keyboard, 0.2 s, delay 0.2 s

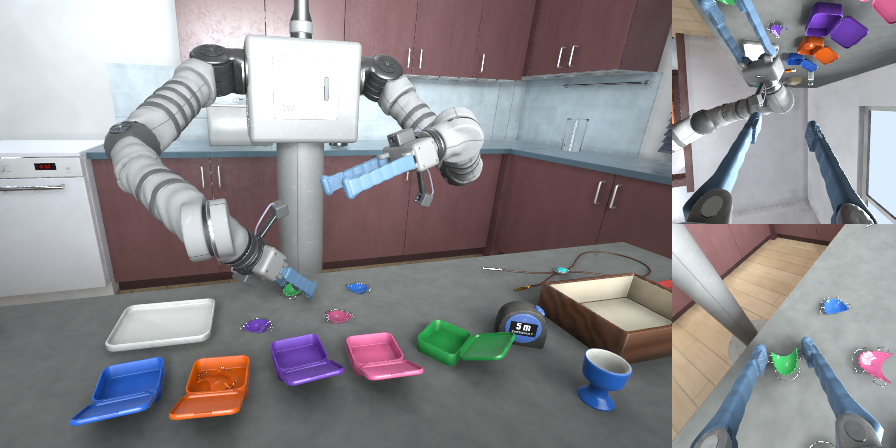R -72 345 632, 42 67 62, 82 0 -57, 54. L 12 126 561, -85 30 -44, 41 -17 -90, 70. Camera 366, 1 33 95, 100 -3 0

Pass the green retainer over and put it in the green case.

R> d1 r13 x5 L> d1 r2 w2 k1 e1 l1 x20
